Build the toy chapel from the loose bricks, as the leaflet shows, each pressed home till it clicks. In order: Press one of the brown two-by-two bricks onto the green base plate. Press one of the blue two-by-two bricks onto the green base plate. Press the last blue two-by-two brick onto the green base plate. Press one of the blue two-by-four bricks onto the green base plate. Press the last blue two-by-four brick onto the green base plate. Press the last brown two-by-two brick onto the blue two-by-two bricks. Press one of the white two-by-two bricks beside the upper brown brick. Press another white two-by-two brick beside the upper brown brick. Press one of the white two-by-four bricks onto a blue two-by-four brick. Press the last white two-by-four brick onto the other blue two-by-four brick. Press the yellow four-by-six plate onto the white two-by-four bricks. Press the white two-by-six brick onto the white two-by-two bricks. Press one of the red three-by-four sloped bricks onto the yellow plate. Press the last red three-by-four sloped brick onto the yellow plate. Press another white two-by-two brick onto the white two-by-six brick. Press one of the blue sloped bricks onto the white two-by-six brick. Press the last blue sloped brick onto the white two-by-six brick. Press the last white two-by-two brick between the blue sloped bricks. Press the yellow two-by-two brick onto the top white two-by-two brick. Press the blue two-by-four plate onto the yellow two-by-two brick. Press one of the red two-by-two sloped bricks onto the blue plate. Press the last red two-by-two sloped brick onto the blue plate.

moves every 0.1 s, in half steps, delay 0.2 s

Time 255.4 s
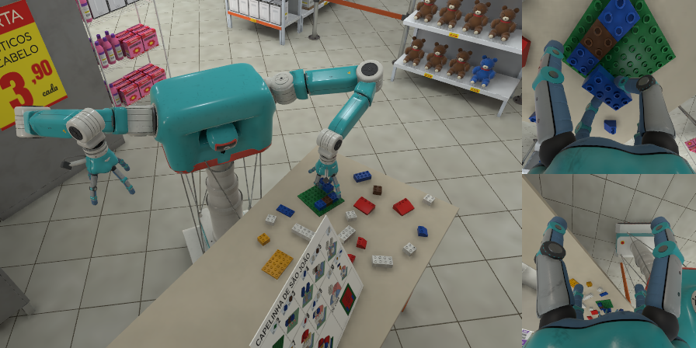C544 R386701452500600500540500592126t500427623i572500623m500572623r428500623e327670489 L552771515500600500418500442025t500518622i576500622m500480622r415500618e593688567

L503516499
L503512499
L502508501
L500504500
L498500499
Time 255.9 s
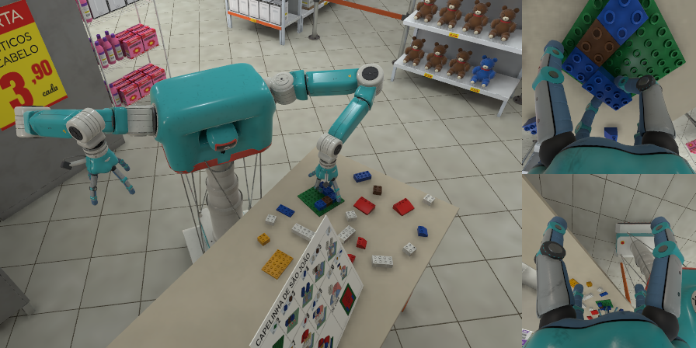C544 R386701452500600500540500592126t500427623i572500623m500572623r428500623e327670489 L552776515500600500418500442025t500518622i576500622m500480622r415500618e593690566

L497504501
L499510502502500501500
L500514504
L500522504
L501526505
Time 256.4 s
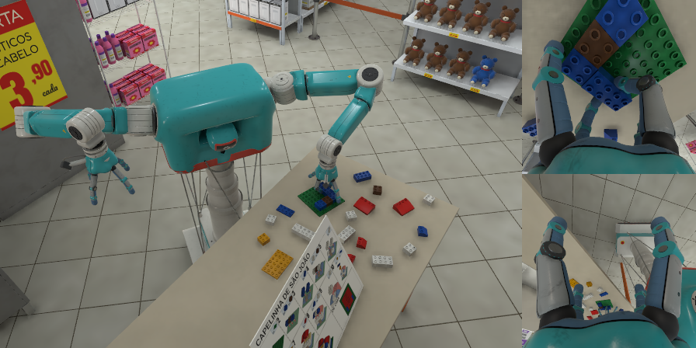C544 R386701452500600500540500592126t500427623i572500623m500572623r428500623e327670489 L552777514500600500418500442025t500518622i576500622m500480622r415500618e593691565

L501526505
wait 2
L501512505t500482490m500529484
L501504503500500500500t500493497m500511496
L499498502t500501500m500500501
L500494500t500502500m500498500
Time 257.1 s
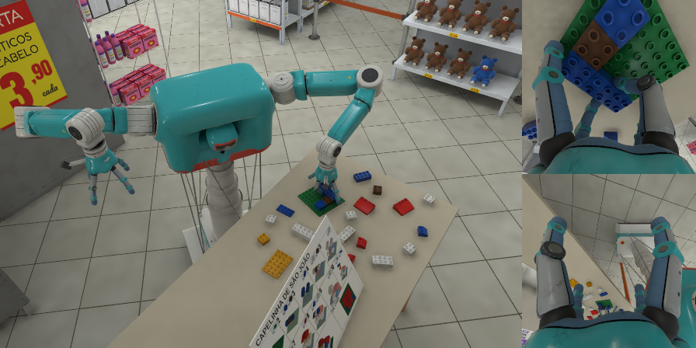C544 R386701452500600500540500592126t500427623i572500623m500572623r428500623e327670489 L552778514500600500418500442025t500518621i576500622m500480621r415500618e593692565

L500494500
L500492500
L500476500
L503460502500496500500t500503500i501500499m500497500r499500500
L517450510500484500500t500506501i511500494m500495501r494500496
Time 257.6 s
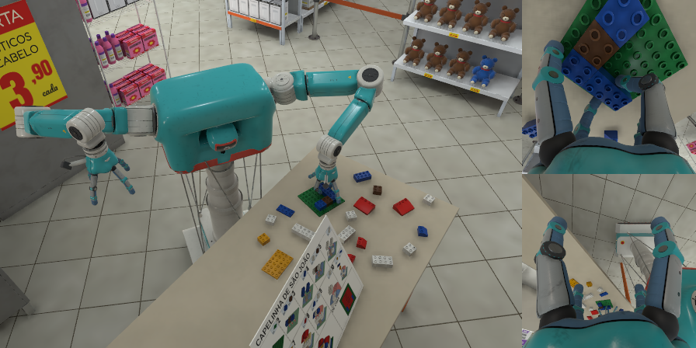C544 R386701452500600500540500592126t500427623i572500623m500572623r428500623e327670489 L552777514500600500418500442030t500521622i576500622m500477622r415500618e593691565

L535450519500468500500t500506501i513500492r495500497
L556466527500450500500t500505501i514500492r491500493
L571486533500436500500i511500492
L578496538500428500500i508500494
L579498539500426500500i505500496r496500497
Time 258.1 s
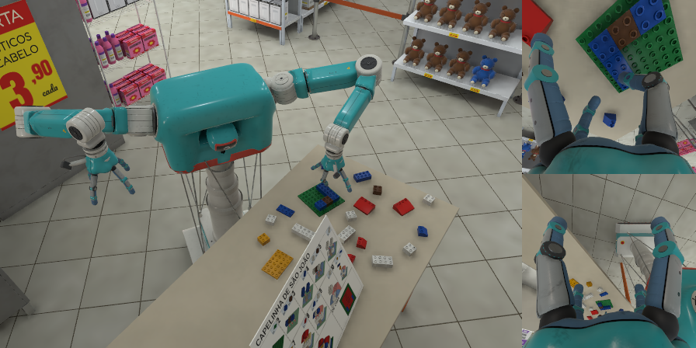C544 R386701452500600500540500592126t500427623i572500623m500572623r428500623e327670489 L560767518500600500433500426041t500527622i587500615m500473623r411500614e593686576

L579498539500428500500i503500497
L579498536500430500500r498500498
L576500537500432500500i501500499
L569500532500436500500r498500498
L553510525500452500500
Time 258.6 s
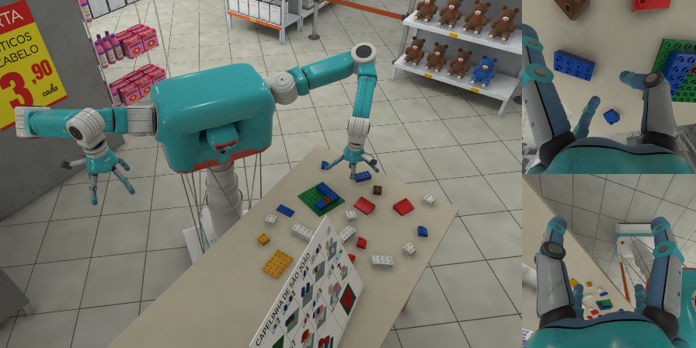C544 R386701452500600500540500592126t500427623i572500623m500572623r428500623e327670489 L580766527500600500494500400042t500528623i595500609m500472623r405500610e591683593

L535518516501470498500
L515514509501486498500
hold
hold
hold
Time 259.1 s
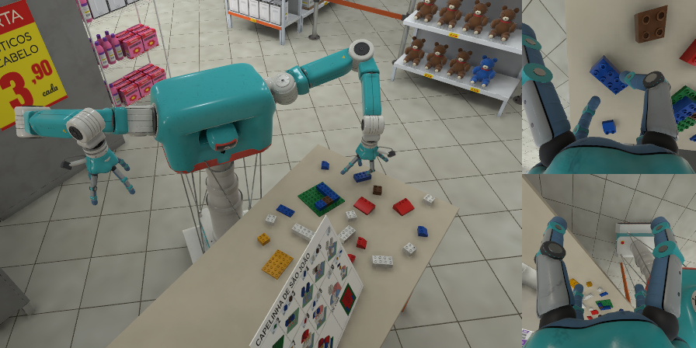C544 R386701452500600500540500592126t500427623i572500623m500572623r428500623e327670489 L593770533500600501532501405042t500528623i596500608m500472623r406500610e590683597

L498508499500504500500
L497518498499506502500
L497526498
L500528500498502499500
L499526502
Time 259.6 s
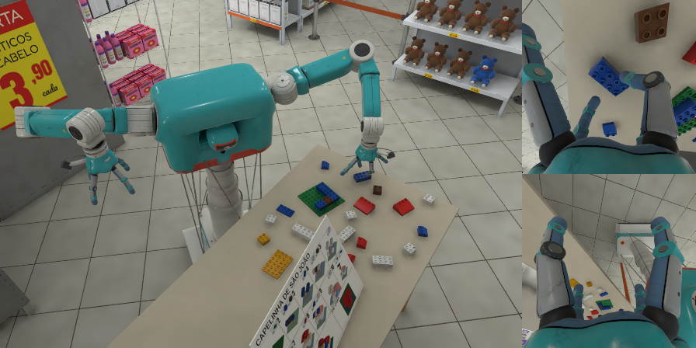C544 R386701452500600500540500592126t500427623i572500623m500572623r428500623e327670489 L592772533500600500530500405042t500528623i596500608m500472623r406500610e590683596

L499518502t500497500m500503500r498500498
L500510500500500500500t500496500m500504500
L500504500m500504500
L499502502t500496500m500504500
Lt500496500m500504500
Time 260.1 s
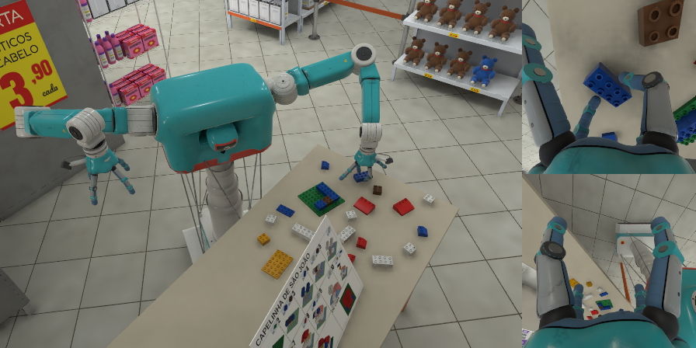C544 R386701452500600500540500592126t500427623i572500623m500572623r428500623e327670489 L592778533500600500529500404040t500527623i596500608m500473623r406500610e591685594

Lt500496500m500504500
L500494500t500496500m500504500
L497480498500502500500t500501500m500501500
L490464497500506500500t500491496i498500502m500515493r499500499
L471446487500520500500t500481489i495500504m500529482r501500501
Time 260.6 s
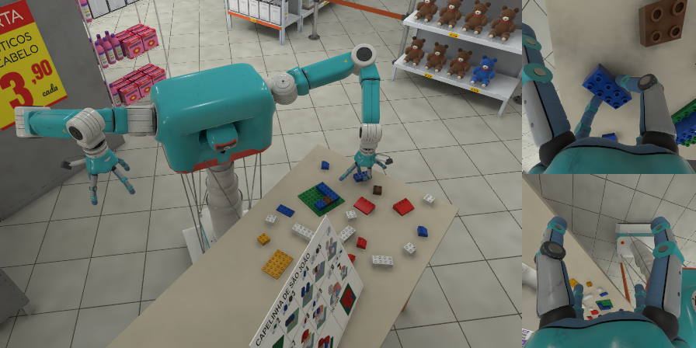C544 R386701452500600500540500592126t500427623i572500623m500572623r428500623e327670489 L592778533500600500529500404029t500521623i596500608m500478623r406500611e591685594

L447440475500534500500t500474483m500535474r504500503
L423456461500552500500i495500504m500533476r505500504e504490470
L405480452500564500500i495500504r506500504
L398492448501568498500t500476485i495500504m500534476r505500504
L396498449502570501500i494500504r505500503
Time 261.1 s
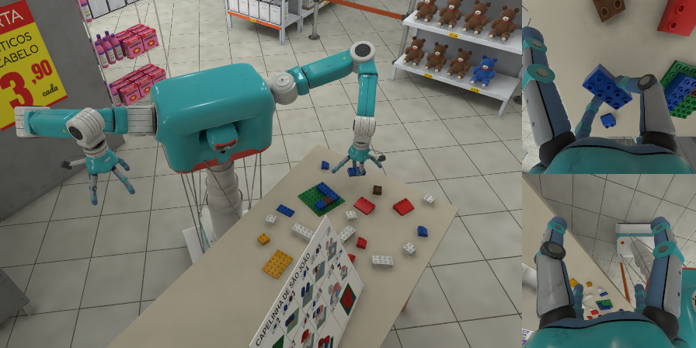C544 R386701452500600500540500592126t500427623i572500623m500572623r428500623e327670489 L581767528500600500504500400025t500519622i592500612m500481622r410500614e591683593

L396498449500570500500i494500504r505500503
L396498449500570500500i494500504r503500502
L401498452500566500500i494500503r504500502
L410498455500560500500e483506404
L435500468500544500500
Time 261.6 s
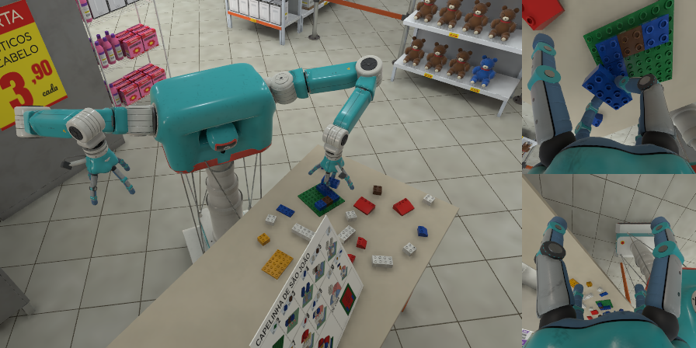C544 R386701452500600500540500592126t500427623i572500623m500572623r428500623e327670489 L554766513501600500443500418025t500519621i584500618m500481622r417500618e593686569

L458504481500528500500i496500502r503500501
L481510493499512502500
L494512499i496500502r504500502
hold
L502500501
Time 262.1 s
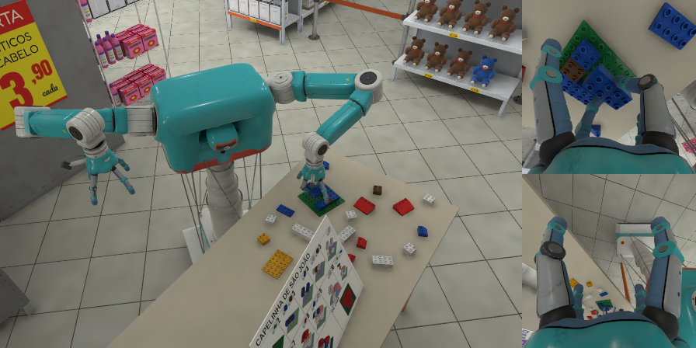C544 R386701452500600500540500592126t500427623i572500623m500572623r428500623e327670489 L539768506500600500418500443025t500519621i577500621m500481622r422500621e589688551

hold
hold
L499506502
L500514504499500502500
L500518504
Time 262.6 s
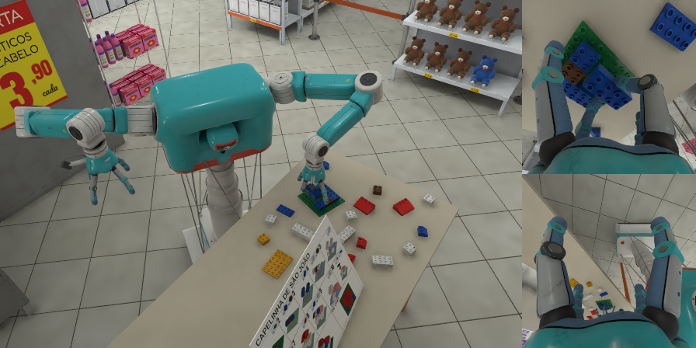C544 R386701452500600500540500592126t500427623i572500623m500572623r428500623e327670489 L539769506500600500418500443025t500519621i575500622m500481622r424500622e589689551

L501518503
L501518498
L502518497
L501514498
L498508499
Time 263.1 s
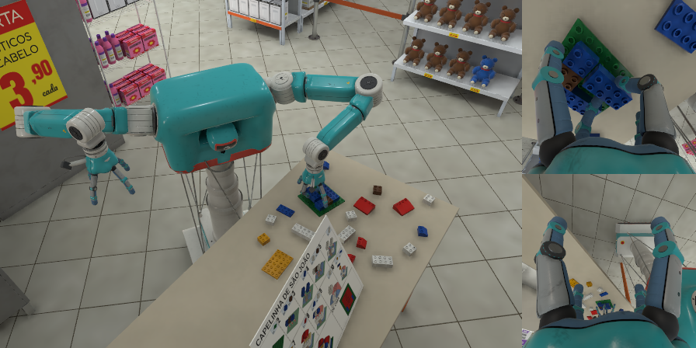C544 R386701452500600500540500592126t500427623i572500623m500572623r428500623e327670489 L539773506499600499418499443025t500519621i575500622m500481622r424500622e590692551

L500502500
L502500504
L502504504
L501508503
L500516504
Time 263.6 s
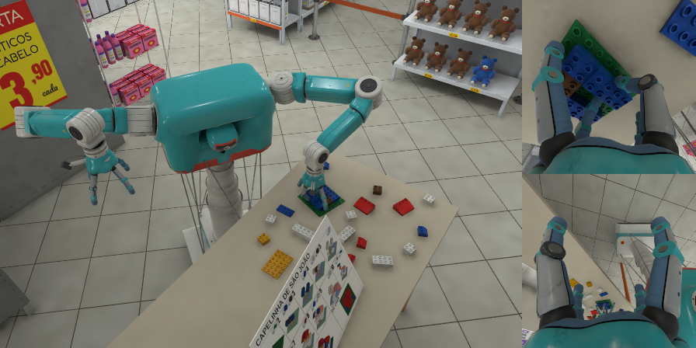C544 R386701452500600500540500592126t500427623i572500623m500572623r428500623e327670489 L540776505499600499418499443025t500519621i575500622m500481622r424500622e590693550

L500522504503500499500
L501526505
L501524505
hold
L501522505
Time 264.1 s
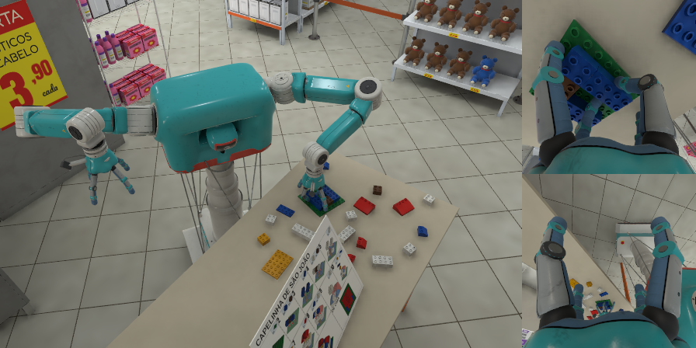C544 R386701452500600500540500592126t500427623i572500623m500572623r428500623e327670489 L540778505499600499418499443024t500518621i575500622m500481621r424500622e590694549

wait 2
L501512505t500482491m500527485
L501504503500500500500t500494497m500510496
L499498502t500501500m500500501
L499494502t500501500m500499500
L500494500
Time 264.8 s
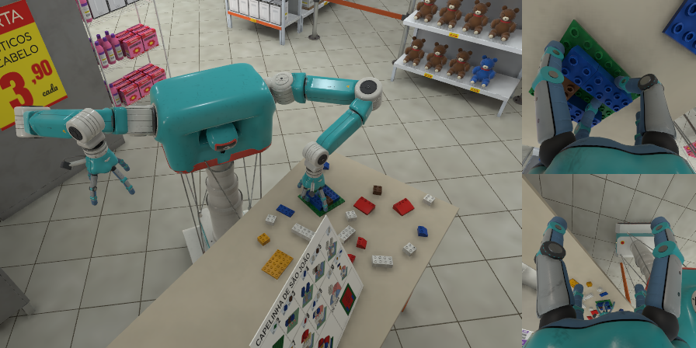C544 R386701452500600500540500592126t500427623i572500623m500572623r428500623e327670489 L540778505499600499418499443026t500519621i575500622m500480621r424500622e590695550

L500492500
L500478500t500499499
L506462501500498500500t500502499m500499499
L527450505500490500500m500498499e505464531
L555446510500482500500t500502500
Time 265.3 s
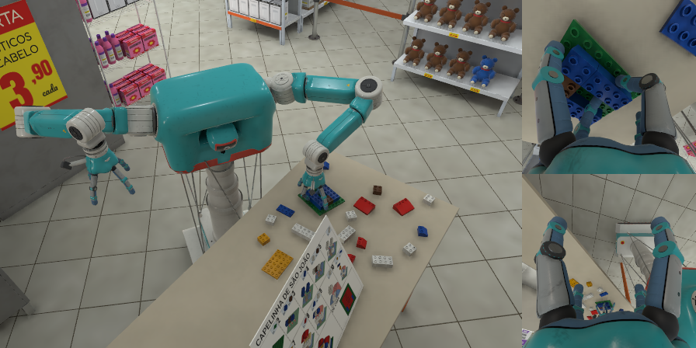C544 R386701452500600500540500592126t500427623i572500623m500572623r428500623e327670489 L540775505500600499418499443030t500521621i575500622m500478622r424500622e590694550

L588464513500472500500t500503501i509500496m500497501r491500495
L615484515500462500500t500504502i513500493m500496502r488500493
L627496518502458501500t500504502i515500490r484500490
L627498518502458501500t500503501i511500492m500497501r488500492
L627498518501458498500t500502501i508500494r491500493
